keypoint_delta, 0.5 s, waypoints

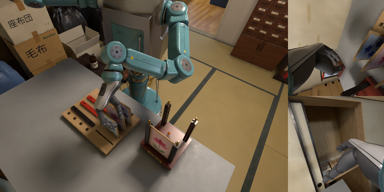R -507 210 622, -14 45 -88, -93 -36 -4, 96, tips 15 -12 123, 21 106 124, 4 106 125. L -80 487 295, 43 84 -33, 64 -2 77, 18, tips 15 -30 124, 24 -63 126, 6 -63 125. Base. Camera 690, 2 77 64, 100 -3 0

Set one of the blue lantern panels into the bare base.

R500500500 L455524547500502510496502502t500500500i500500500m500500500
